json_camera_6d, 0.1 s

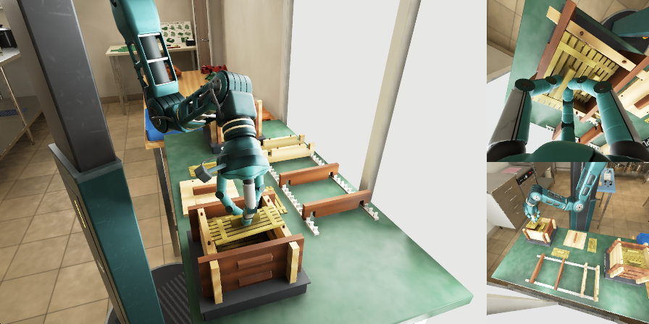R 1 102 582, 3 92 40, -26 -38 89, 6, tips 0 -18 151, 7 4 148, -7 4 149. Base. Camera 562, -2 -86 -50
{"arm": {"position": [0.001, 0.102, 0.582], "rotation": [-0.965, 0.126, -0.230, -0.261, -0.377, 0.889], "gripper": 0.006, "thumb": [0.000, -0.018, 0.151], "index": [0.007, 0.004, 0.148], "middle": [-0.007, 0.004, 0.149]}, "base": [0.000, 0.000, 0.000]}

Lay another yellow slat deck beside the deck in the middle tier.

{"arm": {"position": [0.000, 0.114, 0.587], "rotation": [-0.966, 0.124, -0.227, -0.257, -0.367, 0.894], "gripper": 0.000, "thumb": [0.000, 0.008, 0.134], "index": [-0.008, -0.004, 0.138], "middle": [0.008, -0.004, 0.138]}, "base": [0.000, 0.000, 0.000]}
